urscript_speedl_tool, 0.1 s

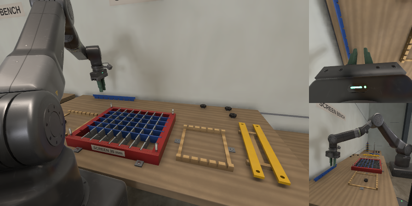R -339 249 910, 3 100 9, -26 10 -96, 20. Base. Camera 345, -1 36 93, 100 2 0

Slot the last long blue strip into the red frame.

speedl(in_tool([-0.113, -0.166, 0.077, 0.04, 0.00, 0.01]), a=5)
rq_move(209)
set_base([0.000, 0.000, 0.00])
